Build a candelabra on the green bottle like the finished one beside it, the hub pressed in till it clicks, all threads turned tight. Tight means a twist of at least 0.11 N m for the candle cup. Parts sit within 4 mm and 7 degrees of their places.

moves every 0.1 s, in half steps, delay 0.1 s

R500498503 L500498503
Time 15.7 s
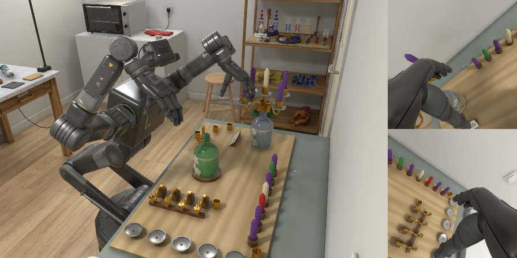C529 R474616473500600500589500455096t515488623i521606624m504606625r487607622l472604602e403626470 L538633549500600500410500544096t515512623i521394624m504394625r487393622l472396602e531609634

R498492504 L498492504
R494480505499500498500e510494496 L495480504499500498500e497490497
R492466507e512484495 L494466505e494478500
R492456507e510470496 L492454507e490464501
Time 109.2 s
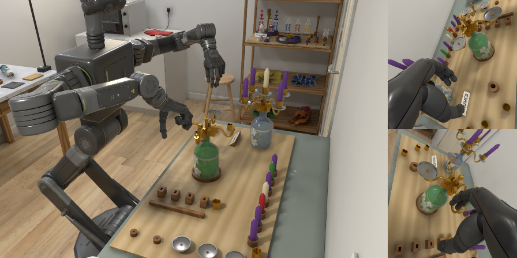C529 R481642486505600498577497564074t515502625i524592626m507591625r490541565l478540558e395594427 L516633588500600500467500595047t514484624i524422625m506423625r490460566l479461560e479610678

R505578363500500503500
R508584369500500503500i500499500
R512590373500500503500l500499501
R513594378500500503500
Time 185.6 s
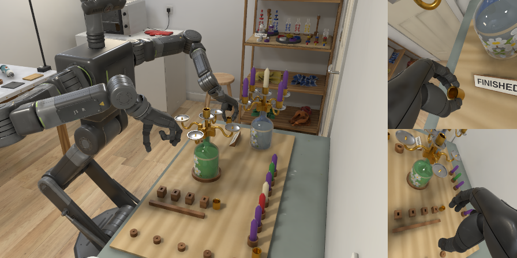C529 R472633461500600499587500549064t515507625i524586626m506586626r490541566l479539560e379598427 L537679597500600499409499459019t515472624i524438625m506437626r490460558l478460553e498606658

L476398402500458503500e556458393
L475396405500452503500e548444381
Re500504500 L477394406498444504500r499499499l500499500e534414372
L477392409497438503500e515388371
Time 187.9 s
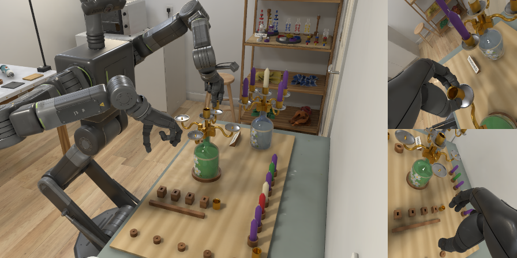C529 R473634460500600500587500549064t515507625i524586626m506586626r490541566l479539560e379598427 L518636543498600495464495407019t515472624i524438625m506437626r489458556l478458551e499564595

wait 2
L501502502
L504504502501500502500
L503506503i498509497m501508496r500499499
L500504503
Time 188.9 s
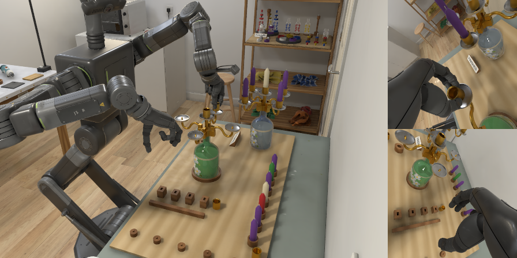C529 R473634460500600500587500549064t515507625i524586626m506586626r490541566l479539560e379598427 L519639543497600495464495407019t515472624i524438625m507436625r490457556l478458551e499566594

L498504504
hold
hold
hold
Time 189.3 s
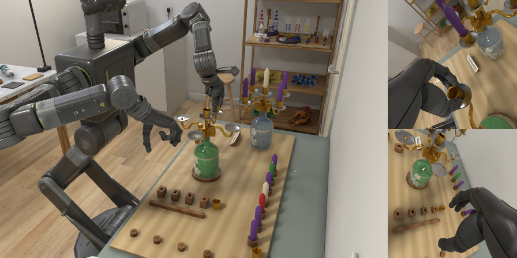C529 R473634460500600500587500549064t515507625i524586626m506586626r490541566l479539560e379598427 L519640543497600495464495407019t515472624i524438625m507436625r490457556l478458551e500566594

L498498501502520499500
L498498501500542497500t502481494i498510497m499509497
L498496501499566496500e496482532
L497496503496584495500
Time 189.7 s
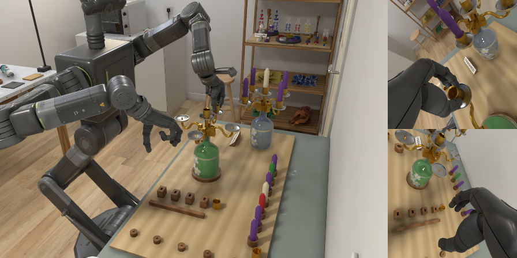C529 R473634460500600500587500549064t515507625i524586626m506586626r490541566l479539560e379598427 L519640543498600496448496415019t515471624i524438625m507436625r490457556l478458551e499565598

L496498501498602494500e500482567
L496498501498612494500
L494498502498614494500
L495498504498616494500e505514607
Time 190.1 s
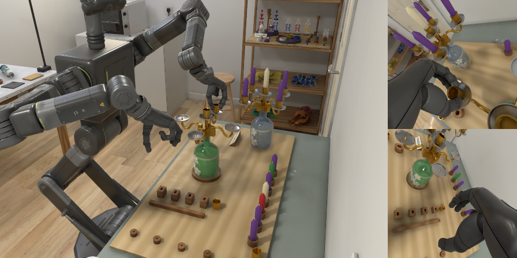C529 R472633460500600500587500549064t515507625i524586626m506586626r490541566l479539560e379599427 L519640543499600496405497469019t515471624i524438626m506436625r490457556l478458551e500563613

L497498503498616494500
L497498503498616494500e499534612
L498498504496608495500
L498498504496600495500
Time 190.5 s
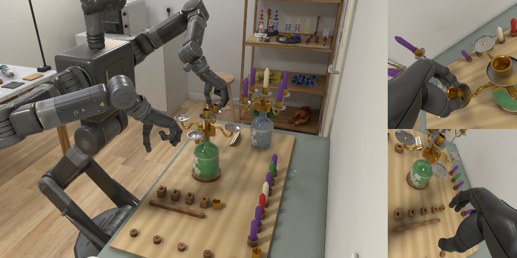C529 R472634461500600500587500549064t515507625i524586626m506586626r490541566l479539560e379598427 L518640543499600496407500537019t515471624i524438626m506436625r490457556l478458551e500567630

L500498506498590494500
L501498504499582496500e497532542
L503498503497578497500
L503498503497576497500e517574522
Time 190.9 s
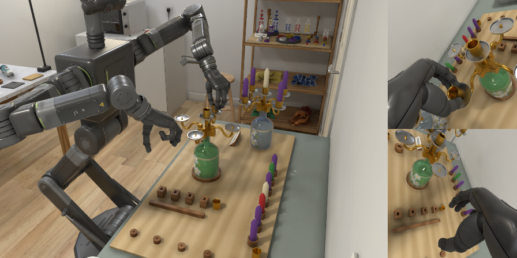C529 R472634460500600500587500549064t515507625i524586626m506586626r490541566l479539560e379599427 L518640543499600495454504589019t516471624i524438626m506436625r490457556l478458551e500577644

L501498504497578497500e526602515
L501500507499580498500e529600496
L502500506499586496500
L501498504499596496500t500483495i498512496m500510496
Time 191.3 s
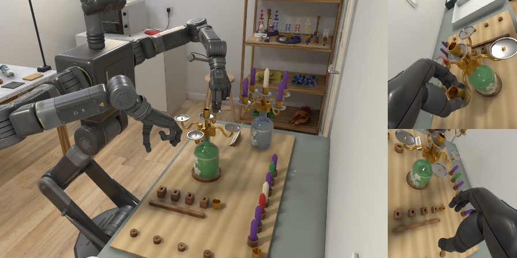C529 R472634460500600499587500549064t515507625i524586626m506586626r490541566l479539560e379599427 L518640543499600494505506600019t516471624i524438626m506436626r490457556l478458551e505595644

L501498504499606496500
L501498504499614496500
L501498504498616494500e525516398
L501498504498618494500
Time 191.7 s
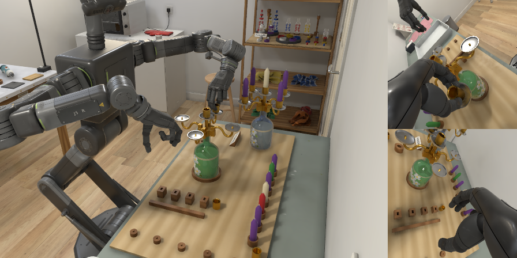C529 R472634460500600499587500549064t515507625i524586626m506586626r490541566l479539560e379599427 L518640543498600494570506571019t515471624i524438626m507436626r490457556l478458551e510602629

L501498504499618493500e512492383
L501498504500620494500
L501498502499618493500e495468393
L501498502499618493500e485438404
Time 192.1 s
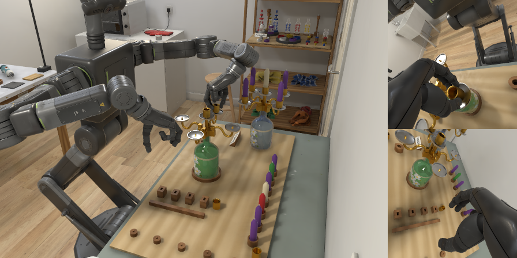C529 R473634460500600499587500549064t515507625i524586626m506586626r490541566l479539560e379599427 L519640543497600494600503499019t514471624i524438626m507436626r490457556l478458551e512600608

L501498502499618493500e477410416
L498498501499618493500e467404428
L497498503499600496500t503482495e471428454
L498498504499560498500
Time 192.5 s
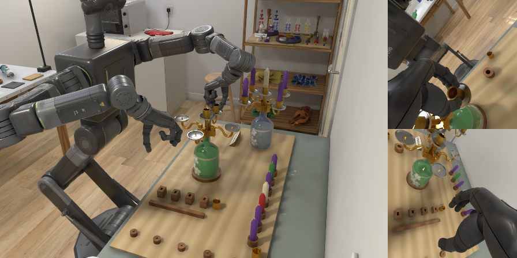C529 R472634460500600499587500549064t515507625i524586626m506586626r490541566l479539560e379598427 L519640543498600495569498428019t514472624i524439625m507436626r490457556l478458551e506583594

hold
hold
hold
L500498503502498499500t502484495i498509497m499508497
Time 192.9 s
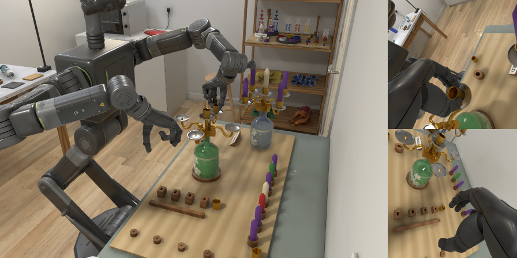C529 R473634460500600499587500549064t515507625i524586626m506586626r490541566l479539560e380598427 L519640543497600495556498417019t515472625i524439625m507437625r490457556l478458551e506582593

L500498503500494500500t501493499i499504499m500503499
L498498504500490500500t500501500i500499500m500499500
L498498504500480500500i500499500
L498498501501446502500t501501500i500498500m500498500e503506516
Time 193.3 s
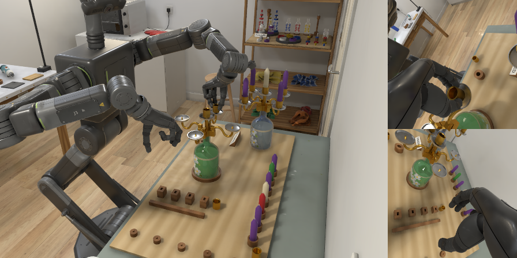C529 R473634460500600500587500549064t515507625i524586626m506586626r490541566l479539560e379598427 L519640543497600495560498420022t515474625i524438626m507436626r490457556l478458551e506583594

L498498501501408504500t501501500i500498500m500498500
L498498504501384504500t501504500i500495500m500496500r500500501e513504555
L498498504501380504500t500506499i500490499m500493499r500501502l500500503
L497496503502380506500t500504500i500492500r500502506l501502505
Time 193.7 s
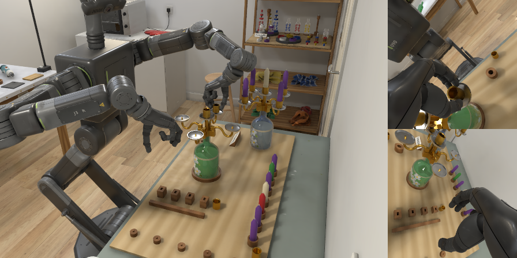C529 R473634460500600500587500549064t515507625i524586626m506586626r490541566l479539560e379598427 L519640543498600495595500469029t515476625i524434626m507432626r490457556l478458551e508584603

L494498502501380507500i500496500m499497500r500501504l501503506e514532607
L496496501502380506500r501503504l501501503e504536621
L497496503501380504500t500499500r500502503l500500502
L498496501501378504500r500501503l501501502
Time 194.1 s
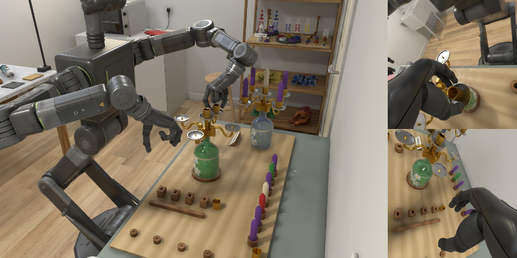C529 R473634460500600500587500549064t515507625i524586626m506586626r490541566l479539560e379598427 L519640543498600497587503548037t515479625i524428625m506427625r490460562l478460557e509588625

L497496503500380506500r500500502l501501503e469470601
L496496501500384506500l500500501
L496496501501390504500r500499501l500500501e458430558
L497496500500404503500r500499501
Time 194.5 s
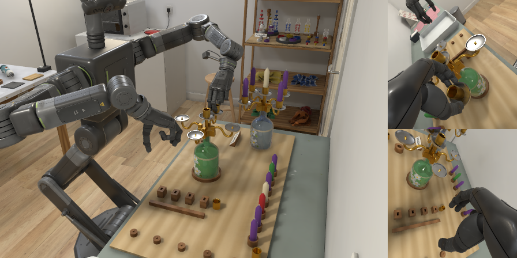C529 R472633461500600500587500549064t515507625i524586626m506586626r490541566l479539560e379598427 L519640543497600497525504597036t515479625i524428625m506428626r490461565l479461559e502580641

L497496500500414503500r500499501e455400497
L496498498500422503500
L497498500500430503500e437368433
L498496501500438503500e440390428
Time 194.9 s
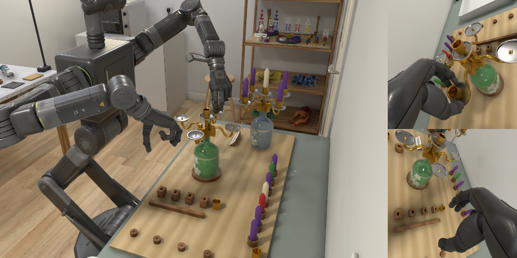C529 R473634461500600499587500549064t515507625i524586626m506586626r490541566l479539560e379598427 L518640543498600496468503595036t515479625i524428625m506428625r490460566l479461560e492558635

L500496503501446504500e457430445
L500498503501448504500e477466464
L501500504501446504500e494490478
L501498502500432503500e512510487
